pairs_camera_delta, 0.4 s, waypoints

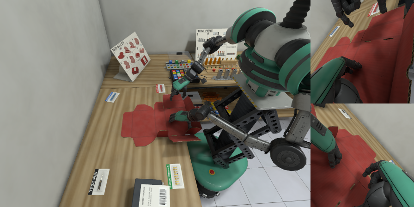R 142 -36 928, -8 74 67, -92 20 -33, 52, tips 15 1 124, 15 91 124, 6 44 74, -10 40 66, -21 39 60. L 157 124 878, -1 71 70, 75 47 -46, 96, tips 15 13 122, 21 -105 124, 4 -113 124, -13 -107 122, -28 -103 103. Base. Camera 713, -1 -72 -69

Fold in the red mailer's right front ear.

R: position x=+40 y=-42 z=+57 rotation rx=-3.3 ry=-1.6 rz=+11.0 grip=-22 thumb thumb_x=+1 thumb_y=+15 thumb_z=-18 index index_x=+1 index_y=-13 index_z=-15 middle middle_x=+0 middle_y=+0 middle_z=+0 ring ring_x=+0 ring_y=+0 ring_z=+0 little little_x=+0 little_y=+0 little_z=+0 | L: position x=+2 y=+8 z=+7 rotation rx=-0.4 ry=+1.0 rz=-0.2 grip=-4 thumb thumb_x=+1 thumb_y=-5 thumb_z=+1 index index_x=+0 index_y=+0 index_z=+1 middle middle_x=-1 middle_y=+11 middle_z=+3 ring ring_x=+0 ring_y=+1 ring_z=+0 little little_x=+0 little_y=-1 little_z=+0 | base forward=+0 left=+0 turn_left=+0.0
